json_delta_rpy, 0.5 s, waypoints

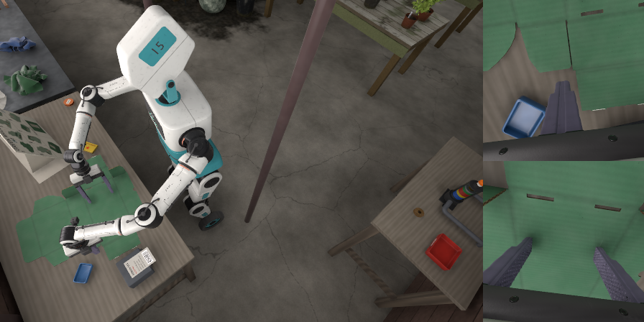R 509 -3 18, -1 39 -92, -100 -3 0, 100. L 600 267 37, 0 0 -100, -100 -3 0, 0. Base. Camera 278 771 1329, -34 -39 -85, -85 52 10

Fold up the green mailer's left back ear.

{"right": {"position": {"x": -2.8, "y": -2.4, "z": -19.8}, "rotation": {"roll": -0.7, "pitch": 0.0, "yaw": 0.0}}, "left": {"position": {"x": 1.4, "y": -12.1, "z": -27.9}, "rotation": {"roll": 0.0, "pitch": 0.2, "yaw": 0.0}}}
